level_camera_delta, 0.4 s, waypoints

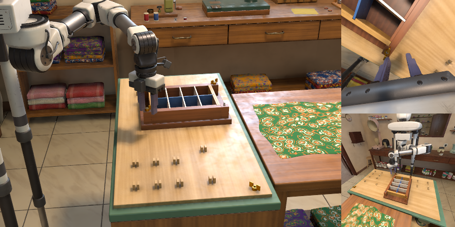R -89 643 1263, 0 100 0, 81 0 -59, 39. Base. Camera 743, -1 46 89, 100 2 0

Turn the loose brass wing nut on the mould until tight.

R501501524500484501501 B500500500
